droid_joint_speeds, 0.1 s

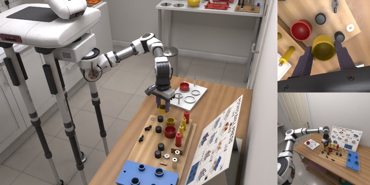R joints -47 104 80 110 74 94 47, 687 -81 140, 0 0 -100, -93 37 0, 43. Torso joints 606. Base. Camera 1005 -1051 967, -34 74 -58, 92 38 -6

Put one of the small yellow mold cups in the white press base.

[-0.46, 0.02, 0.03, -0.26, 0.00, 0.07, -0.16, 0.71, 0.000, 0.000, 0.000, 0.00]
